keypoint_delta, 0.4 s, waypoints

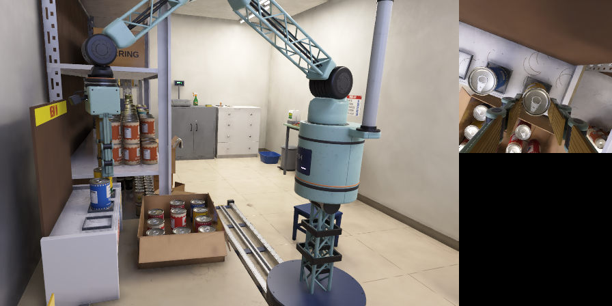R -370 252 917, 1 100 1, -51 0 86, 51. Base. Camera 1244, 1 21 98, 100 -4 0

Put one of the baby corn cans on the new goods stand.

R501504500494500507502500493 B500500500
